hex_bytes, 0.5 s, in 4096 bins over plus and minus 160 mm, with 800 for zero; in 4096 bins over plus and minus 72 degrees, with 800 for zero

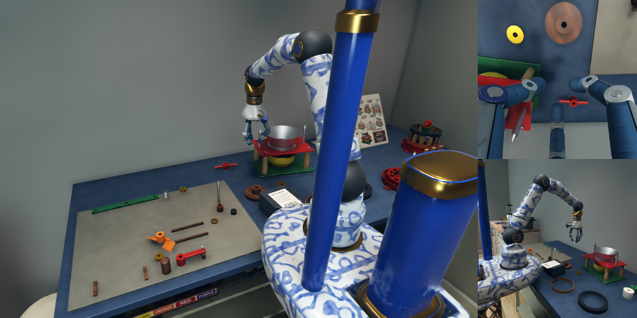R 58 470 1054, 0 100 1, -99 0 15, 34, tips 0 -25 146, 21 13 146, -22 13 147. Base. Camera 686, 0 47 88, 100 0 0

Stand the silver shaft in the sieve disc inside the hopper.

D13AF992A7FF7FD820C2A800800800800800800800800800800800800
